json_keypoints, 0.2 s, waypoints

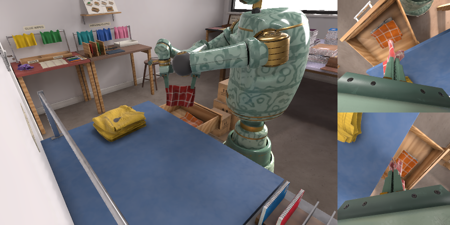R 478 -81 939, -6 0 -100, -4 -100 0, 2. L 333 -76 936, 18 -2 -98, 3 100 -1, 3. Base. Camera 351 984 1376, 10 -86 -50, -99 -9 -4
{"right": {"points": [485.0, -80.6, 1058.9, 478.2, -69.5, 939.1, 477.3, -91.8, 939.2]}, "left": {"points": [312.3, -73.9, 1053.6, 333.7, -64.5, 935.4, 333.0, -87.5, 935.7]}, "base": [0.0, 0.0, 0.000]}

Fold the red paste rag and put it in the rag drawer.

{"right": {"points": [459.2, -126.0, 1053.8, 458.7, -108.2, 934.7, 453.4, -127.4, 933.5]}, "left": {"points": [310.5, -67.4, 1047.1, 337.2, -58.2, 930.0, 332.0, -77.5, 929.0]}, "base": [-0.1, 0.2, -0.001]}
